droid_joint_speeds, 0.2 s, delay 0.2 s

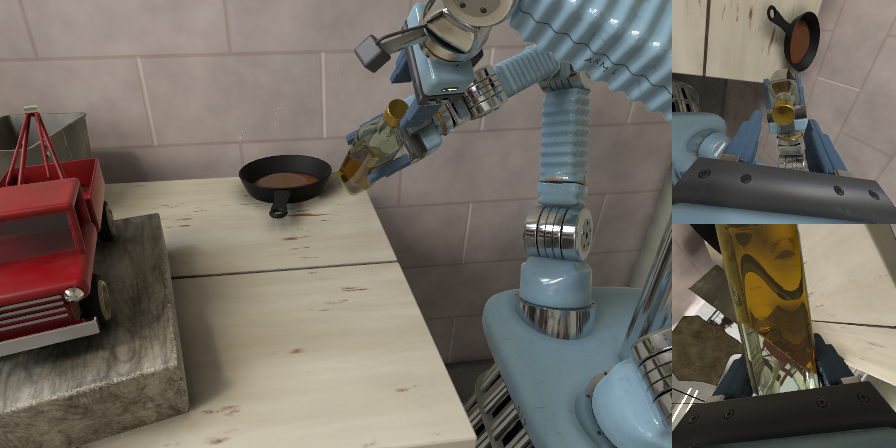R joints -47 -11 -9 121 -72 33 11, 486 -92 875, 88 20 -42, -46 52 -72, 66. L joints -1 9 30 66 15 83 -137, 440 42 1002, 16 -75 -64, 16 -62 77, 53. Torso joints 220. Camera 539 636 1132, -1 -88 -47, -100 1 -1

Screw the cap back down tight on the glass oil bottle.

[-0.10, 0.42, -0.38, -0.69, 1.36, -0.32, -1.26, 0.41, -0.01, -0.17, 0.02, 0.17, 0.07, -0.03, 0.05, 0.43, 0.000]
